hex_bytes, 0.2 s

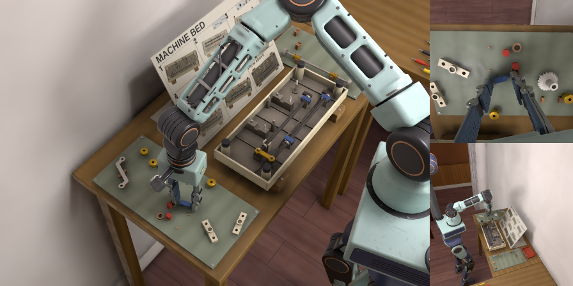R -79 1064 641, 0 100 0, -93 -1 37, 39. Base. Camera 1093, -1 79 61, 100 1 0

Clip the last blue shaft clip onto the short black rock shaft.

800800800800800800FF4800800800
